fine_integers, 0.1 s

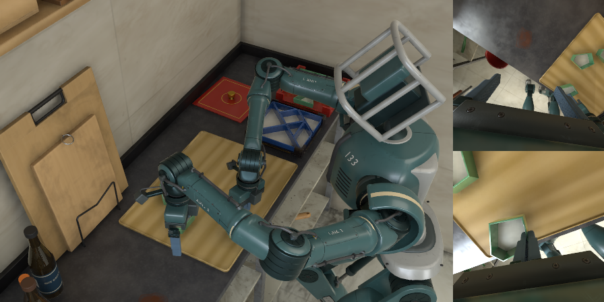R 391 -14 59, 7 8 -99, -59 -80 -10, 2. L 523 246 271, 0 0 -100, 0 -100 0, 110. Base. Camera 311 1091 1301, 9 -74 -66, -99 -12 0
39138,-1403,5856,-28912,9567,-599,225,52264,24629,27110,31414,7,-4,11000,0,0,0

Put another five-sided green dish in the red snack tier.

38757,-4979,8457,-29322,8165,-528,18,52251,24616,27120,31416,7,0,11000,0,4,0
